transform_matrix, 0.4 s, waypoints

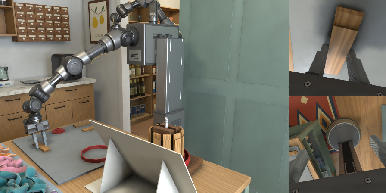R 450 -11 522, 0 0 -100, 0 -100 0, 110. L 64 819 26, -26 -2 -97, 3 -100 1, 33. Base. Camera -1176 1288 563, 69 -69 -22, -71 -71 0
right matrix: 1.000 0.001 0.002 0.450 0.001 -1.000 0.002 -0.011 0.002 -0.002 -1.000 0.522; gripper: 0.110
left matrix: 0.965 0.030 -0.261 0.064 0.027 -0.999 -0.016 0.819 -0.262 0.009 -0.965 0.026; gripper: 0.033
base: 0.000 0.000 0.000

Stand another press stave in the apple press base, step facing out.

right matrix: 1.000 0.001 0.002 0.450 0.001 -1.000 0.000 -0.010 0.002 0.000 -1.000 0.522
left matrix: 0.966 0.033 -0.256 0.064 0.029 -0.999 -0.017 0.819 -0.257 0.009 -0.966 0.028; gripper: 0.024
